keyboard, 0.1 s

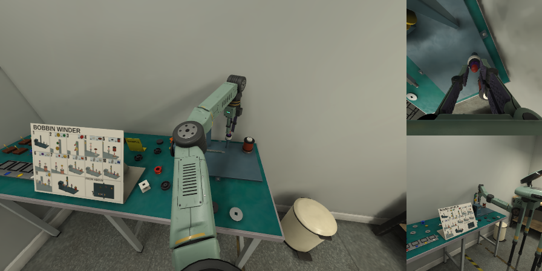R 146 411 629, -1 100 0, 61 0 79, 23. Base. Camera 554, 0 58 81, 100 0 0

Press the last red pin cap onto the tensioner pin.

> x23
